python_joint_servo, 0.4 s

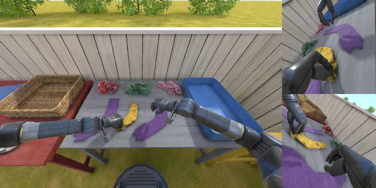R joints 45 49 -60 118 46 -46 19, 448 -94 866, 17 18 -97, 69 69 24, 10, tips 15 34 125, 21 59 125, 4 60 125, -13 60 122, -28 62 110. L joints 68 59 -103 123 26 -35 50, 377 138 797, 8 -7 -99, -72 68 -11, 0, tips 14 -37 125, 22 -51 126, 4 -52 125, -13 -47 121, -28 -48 110. Torso joints 292. Base. Head 0 43. Camera 94 0 1385, 70 0 -71, 0 -100 0
right.servo_j([0.783, 0.858, -1.044, 2.052, 0.797, -0.806, 0.335])
right.gripper.move(0.010)
right.move_thumb(0.015, 0.034, 0.125)
right.move_index(0.021, 0.059, 0.125)
right.move_middle(0.004, 0.060, 0.125)
right.move_ring(-0.013, 0.060, 0.122)
right.move_little(-0.028, 0.062, 0.110)
left.servo_j([1.194, 1.032, -1.798, 2.155, 0.452, -0.616, 0.870])
left.gripper.move(0.000)
left.move_thumb(0.014, -0.037, 0.125)
left.move_index(0.022, -0.051, 0.126)
left.move_middle(0.004, -0.052, 0.125)
left.move_ring(-0.013, -0.047, 0.121)
left.move_little(-0.028, -0.048, 0.110)
torso.move(0.292)
base.move(0.000, 0.000, 0.000)
head.move(-0.001, 0.751)

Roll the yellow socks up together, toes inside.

right.move_index(0.021, 0.059, 0.126)
right.move_middle(0.004, 0.059, 0.126)
right.move_ring(-0.013, 0.059, 0.122)
left.servo_j([1.246, 1.012, -1.823, 2.152, 0.541, -0.655, 0.833])
left.move_thumb(0.020, -0.076, 0.105)
left.move_index(0.019, -0.029, 0.116)
left.move_middle(0.005, -0.043, 0.120)
